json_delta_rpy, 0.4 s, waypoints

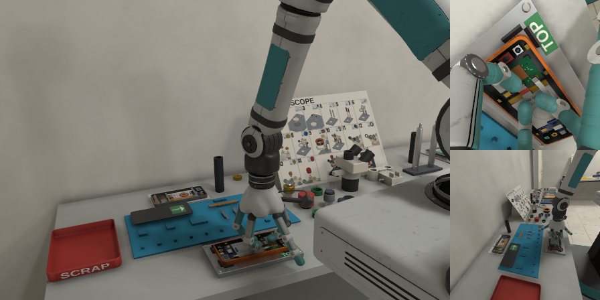R 453 110 20, 0 0 -100, 14 99 0, 24, tips 0 -20 133, 110 -36 132, 12 16 133, -12 16 133, -113 -37 129. Base. Camera -198 530 501, 85 -43 -31, -46 -88 -4

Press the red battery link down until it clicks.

{"arm": {"position": {"x": 0.8, "y": 2.2, "z": 17.0}, "rotation": {"roll": 1.9, "pitch": -0.2, "yaw": 0.0}, "grip": 0.34, "thumb": {"thumb_x": 0.0, "thumb_y": -16.6, "thumb_z": 5.0}, "index": {"index_x": 3.2, "index_y": -1.1, "index_z": -3.2}, "middle": {"middle_x": 9.9, "middle_y": 13.6, "middle_z": 4.9}, "ring": {"ring_x": -9.8, "ring_y": 13.8, "ring_z": 4.9}, "little": {"little_x": -0.1, "little_y": -0.1, "little_z": -0.1}}}
